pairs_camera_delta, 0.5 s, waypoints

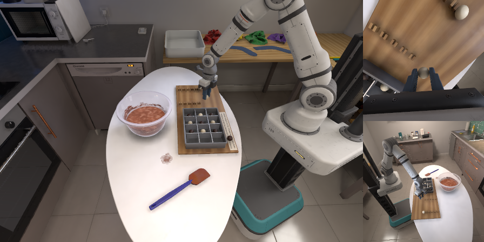R 145 -145 1055, 0 73 68, 68 -50 54, 26. Base. Camera 688, 1 -73 -69

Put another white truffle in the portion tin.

position x=+10 y=+57 z=-94 rotation rx=-0.1 ry=-11.7 rz=-11.2 grip=-1 | base forward=+0 left=+0 turn_left=+0.0
